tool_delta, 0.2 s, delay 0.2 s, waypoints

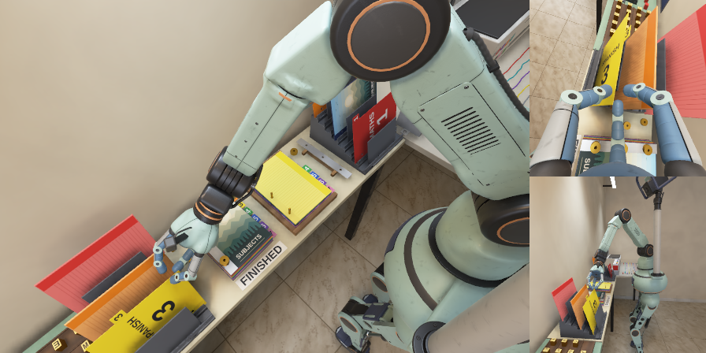R -229 624 207, -57 67 -48, -53 16 84, 19, tips 0 -18 146, 15 9 147, -15 9 147. Base. Camera 803, -5 82 57, 100 6 0

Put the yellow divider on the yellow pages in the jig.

R489496512500500499501t500500500i500500500m500500500 B500500500
